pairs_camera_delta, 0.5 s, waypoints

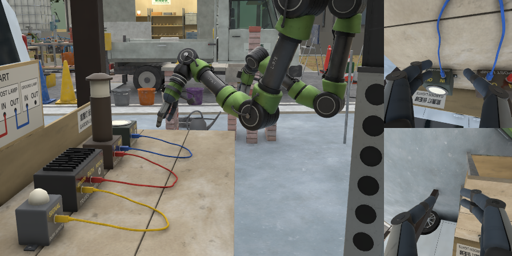R 214 -125 1955, -24 87 43, 1 44 -90, 46, tips 0 -32 146, 12 31 147, -12 31 147. L -106 -31 1609, -33 83 44, -32 34 -88, 59, tips 0 39 145, 12 -38 146, -12 -37 147. Base. Camera 1290, -1 -97 -23

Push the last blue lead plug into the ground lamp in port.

done
